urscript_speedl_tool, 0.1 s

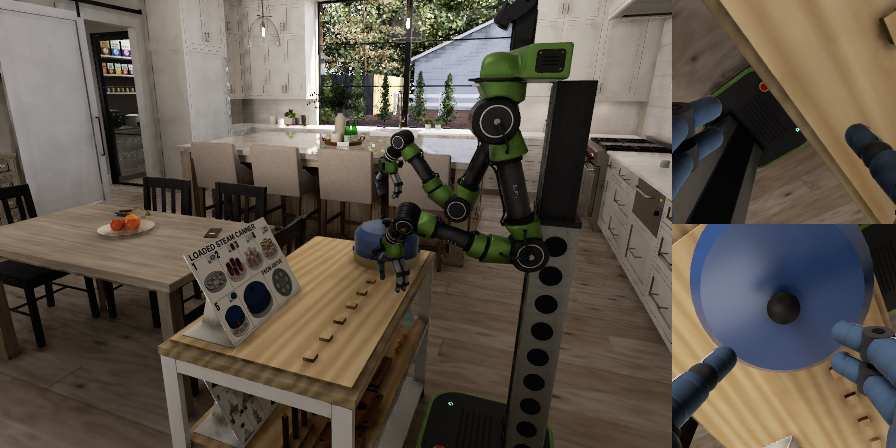R 218 408 1775, 2 100 -1, 69 -2 -73, 65, tips 0 -42 145, 12 40 147, -12 40 147. L 176 577 1260, 1 100 -2, -46 2 89, 84, tips 0 51 145, 12 -50 146, -12 -50 146. Base. Camera 1516, 0 29 96, 100 0 0

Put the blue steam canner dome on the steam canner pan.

speedl(in_tool([-0.002, -0.005, 0.008, 0.00, 0.00, 0.00]), a=5) # right
rq_move(124) # right
set_thumb([0.000, 0.000, 0.000]) # right
set_index([0.000, 0.000, 0.000]) # right
set_middle([0.000, 0.000, 0.000]) # right
speedl(in_tool([0.000, 0.000, 0.000, 0.00, 0.00, 0.00]), a=5) # left
rq_move(85) # left
set_thumb([0.000, 0.000, 0.000]) # left
set_index([0.000, 0.000, 0.000]) # left
set_middle([0.000, 0.000, 0.000]) # left
set_base([0.000, 0.000, 0.00])
